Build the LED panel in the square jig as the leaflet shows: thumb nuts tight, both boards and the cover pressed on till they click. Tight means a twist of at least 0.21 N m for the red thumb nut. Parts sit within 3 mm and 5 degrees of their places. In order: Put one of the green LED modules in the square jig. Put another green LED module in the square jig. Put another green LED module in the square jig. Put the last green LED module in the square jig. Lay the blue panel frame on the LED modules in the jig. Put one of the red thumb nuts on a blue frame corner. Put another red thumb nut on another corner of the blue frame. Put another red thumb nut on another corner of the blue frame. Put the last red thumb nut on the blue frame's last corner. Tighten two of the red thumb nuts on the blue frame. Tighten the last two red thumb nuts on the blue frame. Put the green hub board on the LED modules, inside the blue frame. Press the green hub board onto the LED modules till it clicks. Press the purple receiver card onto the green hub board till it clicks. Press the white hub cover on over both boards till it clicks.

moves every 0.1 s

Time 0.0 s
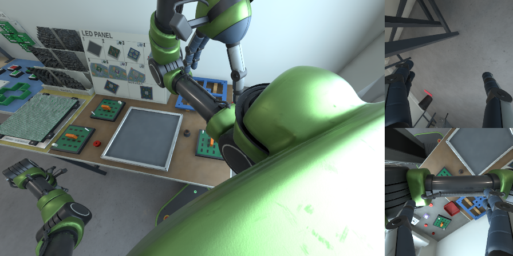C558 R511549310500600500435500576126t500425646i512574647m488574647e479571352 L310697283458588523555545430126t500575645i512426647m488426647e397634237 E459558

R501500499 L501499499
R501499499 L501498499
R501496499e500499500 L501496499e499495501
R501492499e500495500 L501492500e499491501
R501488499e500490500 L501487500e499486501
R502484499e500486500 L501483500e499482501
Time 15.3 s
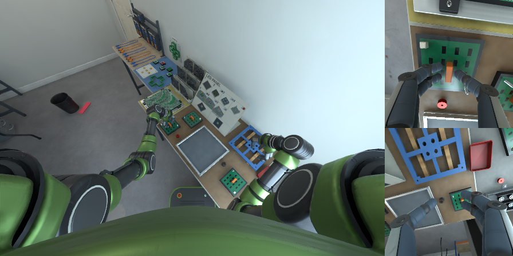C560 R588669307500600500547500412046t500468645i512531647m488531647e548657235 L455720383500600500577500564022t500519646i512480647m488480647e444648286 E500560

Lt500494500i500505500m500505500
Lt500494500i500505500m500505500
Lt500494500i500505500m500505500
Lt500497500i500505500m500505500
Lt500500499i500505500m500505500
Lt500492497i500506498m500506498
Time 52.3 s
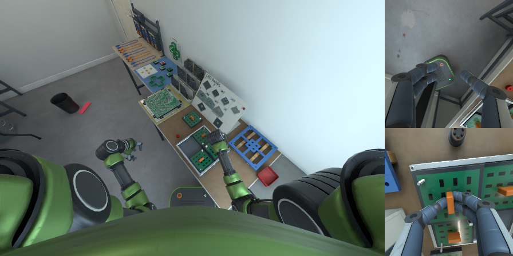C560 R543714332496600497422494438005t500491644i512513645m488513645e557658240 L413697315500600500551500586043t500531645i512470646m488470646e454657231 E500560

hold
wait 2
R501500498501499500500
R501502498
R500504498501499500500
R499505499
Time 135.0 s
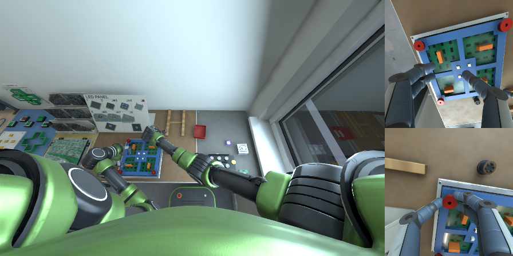C560 R439714345500600500524500403017t500482645i512516646m488516646e511639277 L398697307500600500531500595050t500534646i512467646m488467646e457657234 E500560

R501506499
R501506499t500513496i500492498m500490497
R501505499500510500500
R501503499500529500500
R501499499500498500500
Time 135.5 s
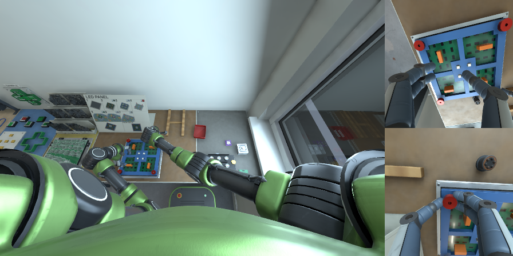C560 R438716345500600500514500401017t500482645i512516646m488517646e508637279 L398697307500600500531500595050t500534646i512467646m488467646e457657234 E500560

hold
hold
hold
hold
hold
Rt500509496i500493497m500491497
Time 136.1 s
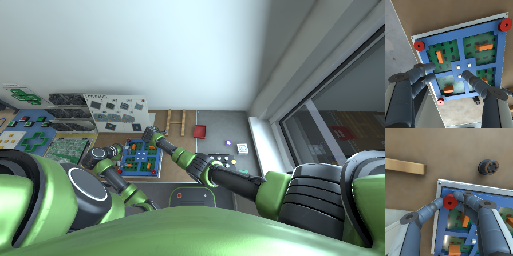C560 R439715345500600500524500403018t500482645i512517646m488517646e510639278 L398697307500600500531500595050t500534646i512467646m488467646e457657234 E500560

Rt500503499i500498499m500497499
Rt500499500i500501500m500501500
Rt500498500i500502500m500502500
Rt500497500i500503500m500503500
Rt500496500i500504500m500504500
Rt500488500i500513500m500513500
Rt500487500i500514500m500514500
Ri500511500m500511500
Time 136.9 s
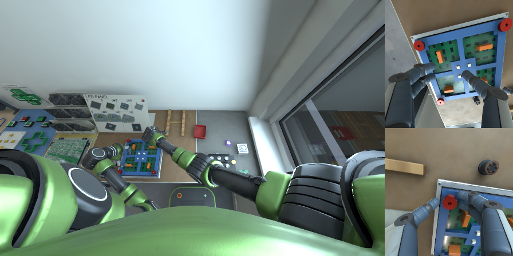C560 R439716345501600500524500403040t500471646i512528647m488528647e510639278 L398697307500600500531500595050t500534646i512467646m488467646e457657234 E500560

Rm500505500
hold
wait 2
R501498499
R501497499
R501491499
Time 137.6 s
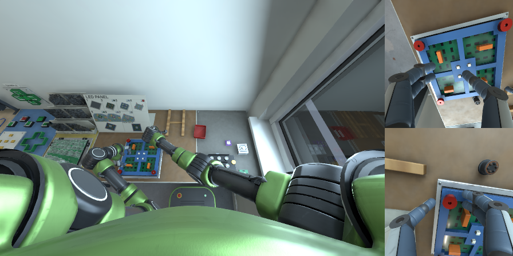C560 R439715345500600500524500403050t500466645i512533647m488533647e510639278 L398697307500600500531500595050t500534646i512467646m488467646e457657234 E500560

R501485499
R501474499
R501468499
R501468499
R501475498
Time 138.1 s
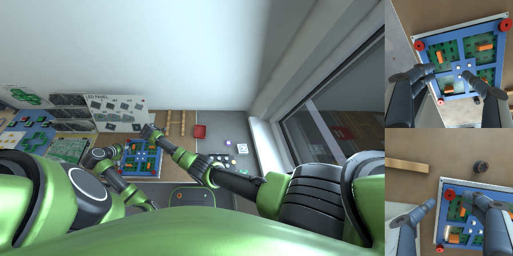C560 R438706345500600500524500403050t500466645i512533647m488533647e512640277 L398697307500600500531500595050t500534646i512467646m488467646e457657234 E500560

R501484498
R501492499
hold
hold
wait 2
R501496499 L501497499
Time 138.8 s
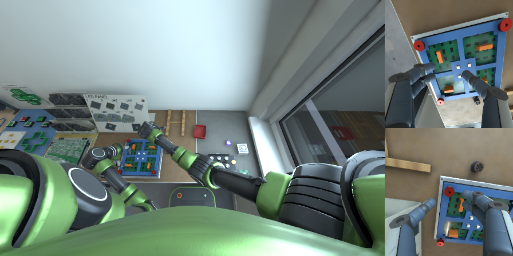C560 R439702345500600500524500403050t500466645i512533647m488533647e512641276 L398697307500600500531500595050t500534646i512467646m488467646e457657234 E500560

R501490499e500491500 L501490499e499491500
R501481499e500482500 L501481499e499482501
R501472499e500474500 L501472499e499475501
R501468499e500472500 L501468499e499473501
R501467499e500472500 L501467499e499473501
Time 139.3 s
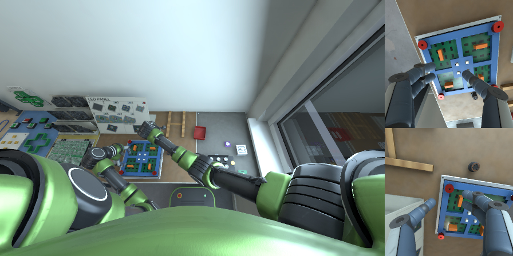C560 R439701345500600500524500403050t500466645i512533647m488533647e512641276 L398696307500600500532500595050t500534646i512467646m488467646e457657234 E500560

R501472499e500472500 L501472499e499473500
R501481499e499475501 L501480499e500475500
R501490499
hold
R501498499
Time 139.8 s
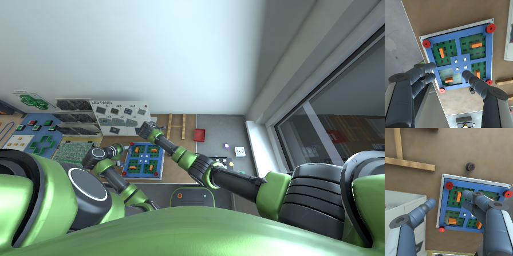C560 R438702345501600500524500403050t500466645i512533647m488533647e512640277 L398697307500600500531500595050t500534646i512467646m488467646e457657234 E500560

hold
hold
hold
B497504500
B492510500
B486517500
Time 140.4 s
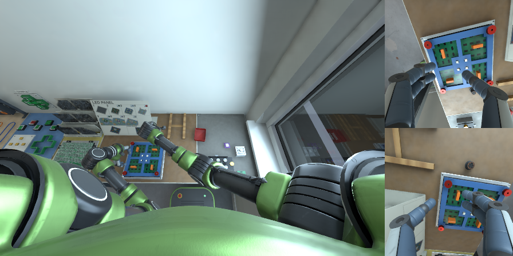C560 R438702344500600500524500403050t500466645i512533647m488533647e511640276 L397697306499600500531500595050t500534646i512467646m488467646e456657233 E500560

B481524499
B476531499
B471537499
B467542500
B464546499
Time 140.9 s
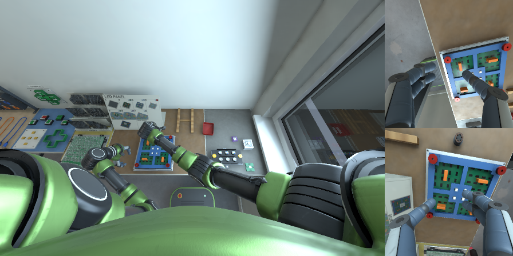C560 R438702344500600500524500403050t500466645i512533647m488533647e514641278 L398697307500600500531500595050t500534646i512467646m488467646e459657236 E500560

B461549499
B458552499
B457554499
B457555499
B457555499
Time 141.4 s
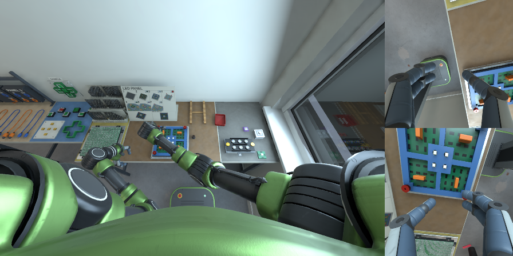C560 R438702345500600500524500403050t500466645i512533647m488533647e515641279 L398697307500600500531500595050t500534646i512467646m488467646e460657237 E500560

B458554499
B459551499
B462548499
B465544500
B468540500
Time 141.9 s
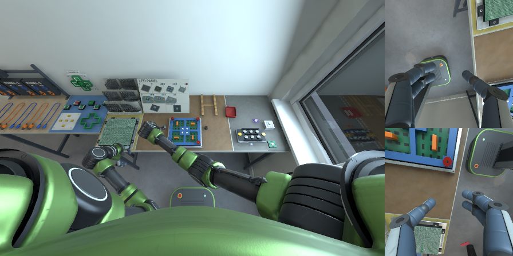C560 R439702345501600500524500403050t500466645i512533647m488533647e515641279 L399697307500600500532500595050t500534646i512467646m488467646e460657236 E500560

B472535499
B478529499
B483522500
B488515500
B493508500
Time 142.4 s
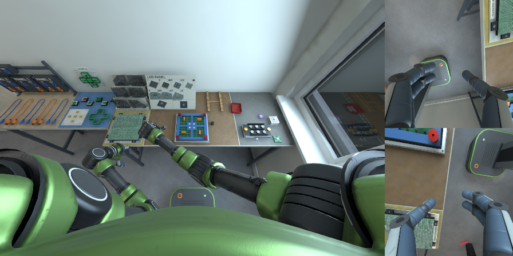C560 R440702345501600500524500403050t500466645i512533647m488533647e514641278 L399697308500600501532500595050t500534646i512467646m488467646e459657235 E500560

hold
hold
hold
hold
hold
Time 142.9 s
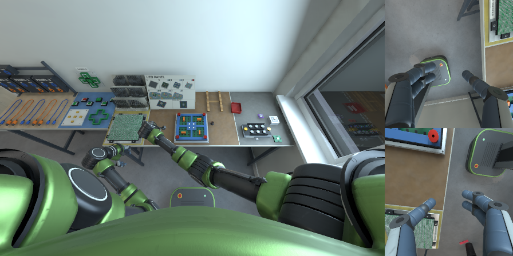C560 R438702345500600500524500403050t500466645i512533647m488533647e511641276 L398697307500600500531500595050t500534646i512467646m488467646e456657234 E500560

hold
hold
hold
hold
R509501501t500503500i500497500m500497500 L508501504t500497500i500503501m500503501
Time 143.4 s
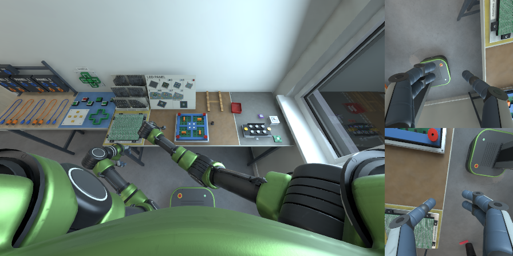C560 R439702345500600500524500403050t500466645i512533647m488533647e512641276 L398697307500600500531500595050t500534646i512467646m488467646e457657234 E500560

R517503502500501500500t500504500 L515504509t500496499i500502500m500502500
R534507504t500503500 L528510519t500497500m500503501
R550511507500502500500t500505499i500497499m500496499 L541514528500501500500t500496499i500503499m500503499
R564515510500503500500t500501500i500499500m500499500 L554518537t500492498i500506499m500507499
R573517512500504500500t500499500 L562520542t500501500i500501500m500501500
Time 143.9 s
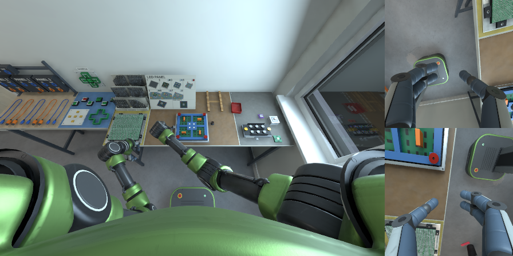C560 R453705347500600500522500402041t500471645i512529646m488529646e522646274 L410701316500600500532501595040t500529645i512471646m488471646e456656230 E500560

R577518513500504500500 L565522545501501500500t500502501i500499501
R579519513500504500500m500501500 L566522546m500497501
R579519513500503500500 L566522546501501500500m500498500
R579519513501503500500 L566522547501501499500
R579519513500503500500 L567522547501502499500
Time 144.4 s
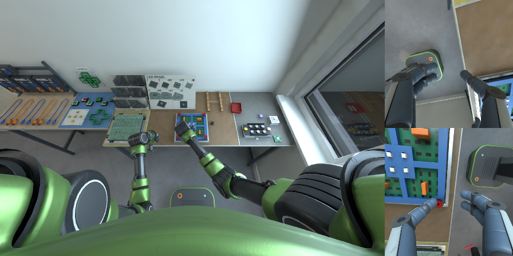C560 R487714354500600500516500401044t500469645i512530646m488530647e539654267 L438712336499600499533501594043t500531646i512470647m488470647e447657234 E500560

R579518513500504500500 L567522547
R577518512500504500500 L566522546
R574518512501504500500 L563521544501501500500
R566516510 L557519539
R556513508501502500500 L548515534501501499500
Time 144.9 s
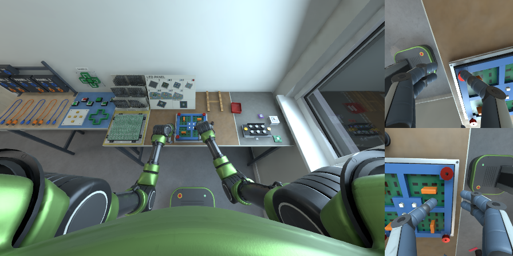C560 R514721359499600500512500401044t500469645i512530646m488530647e548656261 L461720353499600499535501594043t500531646i512470647m488470646e446658251 E500560

R542509506500502499500 L536511525
R529506504 L525508517
R516503502 L514504509
hold
hold
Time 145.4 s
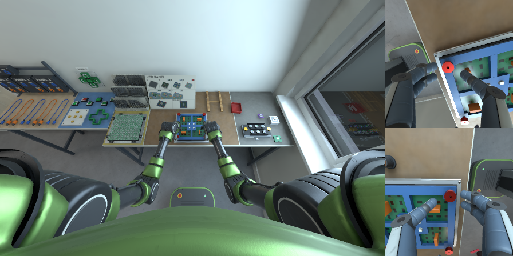C560 R526724361500600500510500401044t500469645i512530646m488530647e551656260 L471724360500600500536500593043t500531646i512470647m488470646e448657259 E500560

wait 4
R499499499
hold
R499499499
hold
hold
R499509499501500501500t500508500i500492500m500492500 L499510499t500491500i500509500m500508500
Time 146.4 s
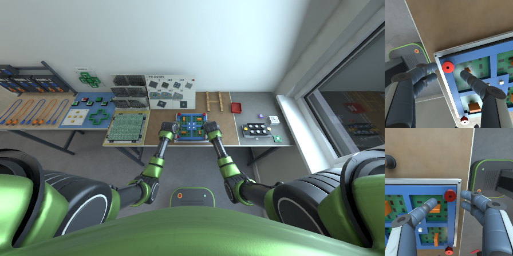C560 R526724361500600500510500401044t500469645i512530646m488530647e551656261 L472724360500600500536500593043t500531646i512470647m488470646e448657260 E500560

R499518498t500512500i500488500m500488500 L499519499t500488500i500512500m500512500
R500520498t500512500i500488500m500488500 L499521499t500488500i500512500m500512500
R500515499t500508500 L499515499t500494500m500511500
Rt500504499i500497499m500497499 Lt500494500i500506500m500505500
R500504499t500508497i500494498m500493498 L500503499t500497499i500502499m500501499
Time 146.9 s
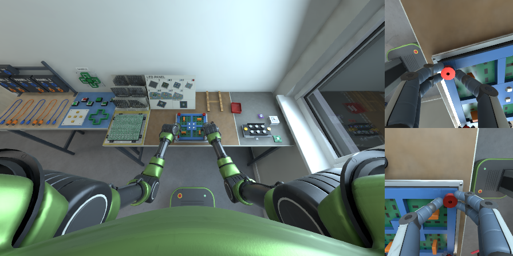C560 R526730361499600500510500401021t500481645i512519647m488519647e551656261 L471730360500600500536500593020t500519646i512482647m488482647e448656261 E500560

R500502499500502500500t500513494i500490496m500489496 L500502500500503500500t500491497i500506498m500504498
R500501499500508500500i500489496m500489496 L500502499500508500500t500486494i500510496m500509496
R500501499500523500500t500513495m500488496 L500501499500523501500t500485493i500511496m500511496
R500500498500539500500 L500501498500539501500i500512496m500511496
R501500498500553500500i500490497 L500501498499553500500
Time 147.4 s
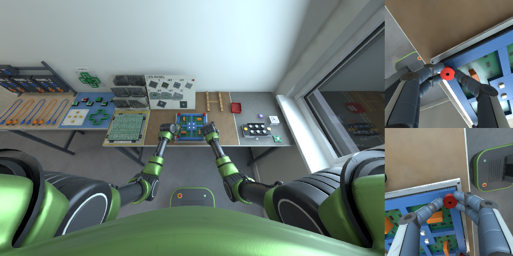C560 R526730360499600500483500402018t500482644i512517645m488518646e549656262 L471730360499600500560501580017t500517644i512483646m488483646e448656262 E500560

R501500499500564499500 L500501498499564500500t500486495
R501500499500571499500 L500500498500571499500
R501500499500574499500 L500500498500575498500
R501500499500576499500 L500500498500576498500
R500500499500576498500 L500500498499576498500
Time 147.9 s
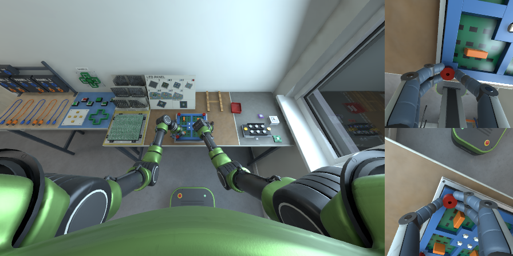C560 R526730360498600500408498460018t500482644i512516645m488518646e543652274 L471730360498600501600502494017t500517645i512484646m488483646e448652276 E500560

R500500498499576498500 L501500498499576499500
R500500498499576499500 L500500498498576499500
R500500498499576499500 L500500498498576500500
R500500498499576499500 L500500498498576500500
R500499498498576500500 L500500498498576500500
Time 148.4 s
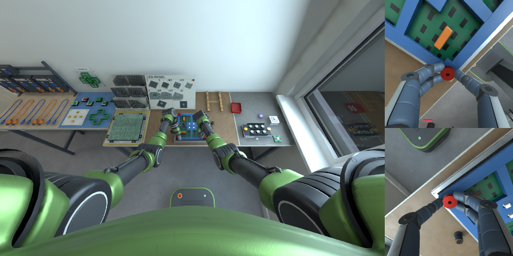C560 R526730360499600502421498561018t500482644i512516645m488518646e538643292 L471730360499600502544502410017t500517645i512484646m488483646e452643294 E500560

R500499498498576500500 L500500498498576500500
R500499499498576501500 L500500499498576500500
R500500499498576501500 L500500499498576501500
R500499499499576501500 L500500499499577501500
R499500499499576501500 L500500499499577501500
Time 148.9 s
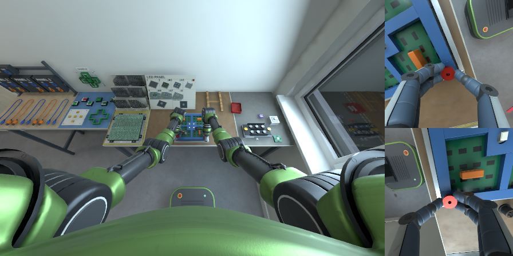C560 R526730360500600502515498599018t500482644i512516646m488518646e543639299 L471730360501600501443501418017t500517645i512484646m488483645e459639298 E500560

R499500499499576501500 L500500499499577501500
R499500499499576501500 L501500499499576501500
R500500500499576502500 L501500499500576502500
R500500500500576502500 L501500500500576501500
R500500500500576502500 L501500500501577501500
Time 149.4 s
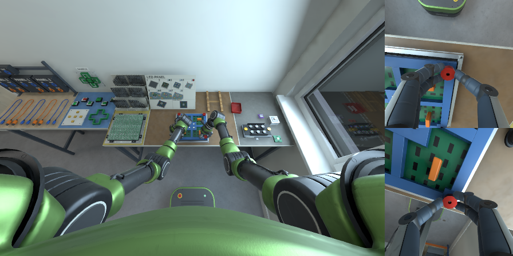C560 R526730360501600501593499536018t500482644i512516645m488518646e551648286 L471730360501600499401501510017t500517645i512484646m488483645e460648283 E500560

R500500499500576501500 L500500500501577501500
R500500499500576501500 L500500499501576501500
R500500499501577501500 L501500499501576501500
R500500499501574501500 L501500499501574501500
R500500499502569501500 L501500499502569500500
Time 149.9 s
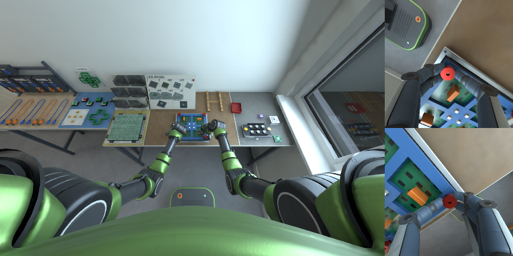C560 R526730360501600499583498444018t500482644i512516645m488517646e552655267 L471730360500600498451502587017t500517645i512484646m488483645e453655266 E500560

R501500499502562501500 L501500499502562500500
R500499499502545501500 L500499499502545500500
R500499499502526501500i500492498 L500499500502526500500
hold
R500500499 Lt500489496i500508497m500507498
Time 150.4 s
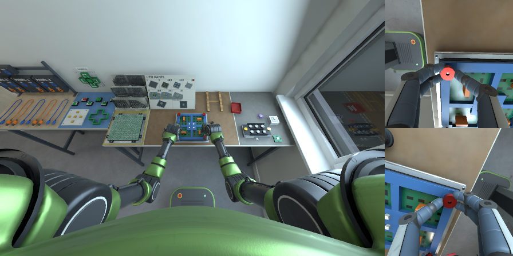C560 R526730361500600500538500407018t500482644i512516646m488517646e551656262 L471730360499600500508500600017t500517645i512484646m488483646e449656261 E500560

Lt500490497m500506499
L500500499
R500500499500499500500t500508497i500495498m500494498 Lt500494498i500505498m500504499
R500499499500498500500t500501500i500499500m500499500 L500499499500498500500t500499500i500501500m500501500
R500498499500490500500t500499500i500501500m500501500 L500499499500490500500t500501500i500499500m500499500
R499498498500473500500t500498500i500503500m500502500 L499498498500473500500t500502500i500498500m500498500
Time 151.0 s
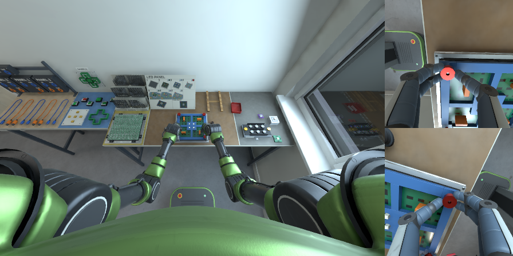C560 R526730361500600500541500409020t500480645i512517646m488518646e551656262 L471730361499600500505500600019t500518645i512482647m488482646e449656261 E500560

R499498498500457500500t500497500i500504500m500503500 L499498498500457500500t500503500i500496500m500497500
R499498498500443500500i500503500m500503500 L499498499500443500500t500503500i500496500m500496500
R499498499501433501500 L500499499501433500500t500503499m500498499
R499498500501427501500 L500498500502427501500
R499498501501424502500i500502500m500501500 L499498500502424501500
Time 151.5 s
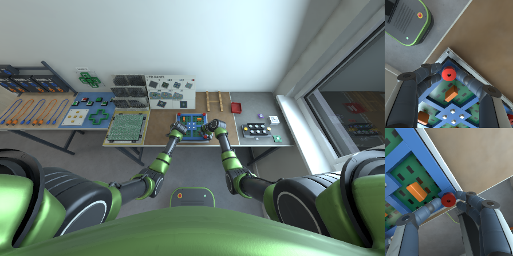C560 R526730360501600500593499463027t500477645i512521646m488522646e552654270 L471730360501600499434501575028t500523645i512478647m488478646e454654268 E500560

R499498500501424502500 L499498501501423501500t500501500i500499500m500499500
R499498500500423501500t500499500i500502500m500501500 L499499500500423501500m500499501
R500498499500423501500 L500498499500423501500t500501501i500499500m500498501
R500498498499423500500m500501500 L500498498500424501500
R500498497499424500500t500499500i500501500 L499498497499424501500
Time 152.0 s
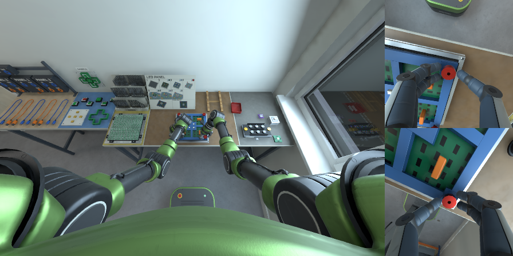C560 R526730360500600502577499564029t500477645i512523646m488523646e549646288 L471730360500600501403501477030t500524645i512477647m488477646e460647285 E500560

R500498497499424500500 L499498497499424500500
R500498498499424499500 L499498497499423500500
R500498498500424499500 L500498498499423500500
R500498498500423499500 L500498498500423500500
R501498498500423499500 L500498498500424500500
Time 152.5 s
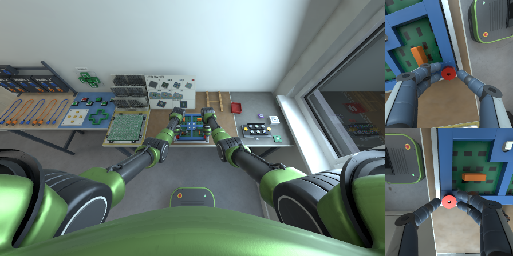C560 R526730359499600502490498600030t500476645i512523646m488523646e542639298 L471730359499600501464500407030t500525646i512477647m488477646e458639298 E500560

R501498498500423499500 L500498498500424499500
R501498498500424499500 L500499498500424499500
R501499498500424499500 L501499498500423499500
R501499499500424498500 L501499498500423499500
R501499499500423498500 L501498499500423499500
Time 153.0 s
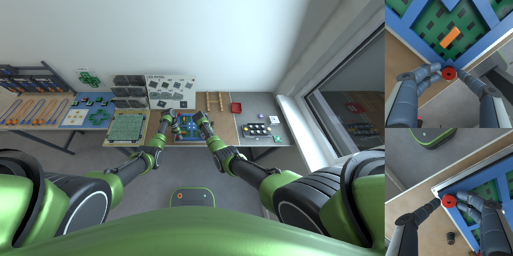C560 R526730360498600501404498528030t500476645i512523646m488523646e539645287 L471730359498600501573501432030t500525646i512477647m488477646e450646290 E500560

R501499499501423498500 L501498499500424499500
R501499499501423499500 L501499499501424499500
R501499499501424499500 L501499499501424499500
R501499499501425500500 L501500499501424499500
R501500500501426500500 L501500499501425499500
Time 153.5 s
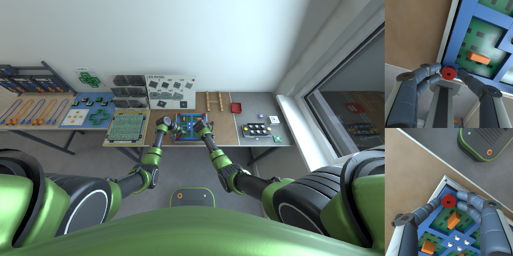C560 R526730360499600499430499428030t500476645i512523646m488523646e545654270 L471730360499600499595502532031t500525646i512477647m488477646e448654271 E500560

R501500501502441500500 L501500500502441499500
R501500501503464500500 L501499501503464500500
L501499501502484500500
hold
hold
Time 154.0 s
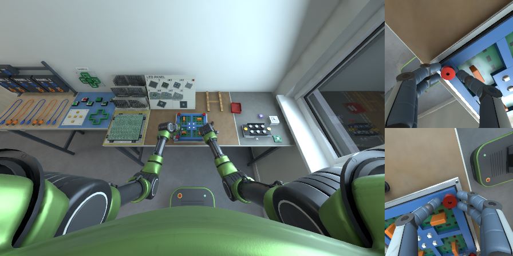C560 R526730361500600501475501403030t500476645i512523646m488523646e549656263 L471730360500600500565500576030t500525646i512477647m488477646e448656264 E500560

R500499499
R500499499500495500500t500504500i500495500m500496500 L500499499500496500500t500495500i500505500m500505500
R500500498499479500500t500509500i500491500 L500500498500480501500
R499500499499465500500t500504500i500496500m500496500 L500500499500466500500t500495500i500505500
R500499500500471500500t500499500i500495500m500496500 L500500499501471500500t500495500i500505500m500505500
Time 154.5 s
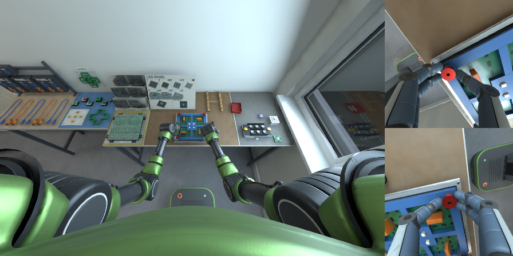C560 R526730360500600500493500400022t500480645i512518647m488520646e550656262 L471730360499600499551501586022t500521646i512481647m488481646e448656262 E500560

R500499500501489500500t500498500i500500499m500496500 L500499500501488500500t500499500i500505500m500505500
R501499499501515500500i500499500m500496500 L500500499500515500500t500498500i500501500m500501500
R500500499500536500500t500502499i500498499m500499499 L500500499500536500500t500493497i500505498m500504498
R500500500500552500500t500508497i500493498m500495498 L500500499500552500500t500486495i500509497m500507497
R501500500500563500500t500511496i500491497m500494497 L501500499500563500500t500483493i500512495m500510496
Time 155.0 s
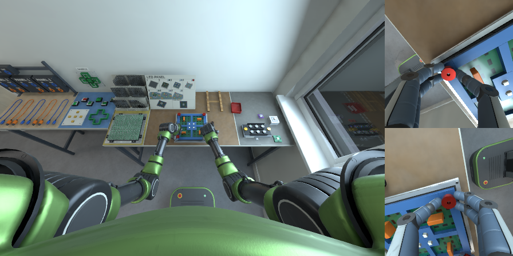C560 R526731360499600499475499403021t500479645i512517646m488517646e549656264 L471731360499600499566501575019t500519645i512483647m488483646e448656264 E500560

R501499500501570500500t500509497i500494498m500495498 L501499499500570499500
R501498499501574499500t500509497i500493498m500493498 L501499499500574499500i500511496m500510497
R501498499501575499500 L501498498499575498500
R501498499500576499500 L501498498499576498500
R501498499500576499500 L500498498499576499500
